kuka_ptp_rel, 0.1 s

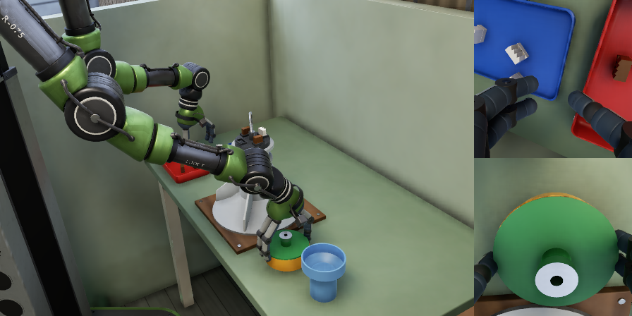R joints -19 21 41 21 -24 151, 570 -36 44, 0 0 -100, -85 -53 0, 100, tips 0 -57 145, 12 60 147, -12 60 147. L joints 47 -6 82 -6 -96 -8, 298 472 70, 23 24 -94, -75 -57 -33, 28, tips 0 23 145, 12 -22 147, -12 -22 146. Torso joints 758. Base. Camera 580 -921 759, -11 87 -47, 99 8 -8

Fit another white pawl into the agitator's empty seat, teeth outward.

R: GRIP(84.6)
L: PTP_REL {A1 -0.81, A2 3.61, A3 -4.92, A4 -4.21, A5 0.51, A6 -6.29}
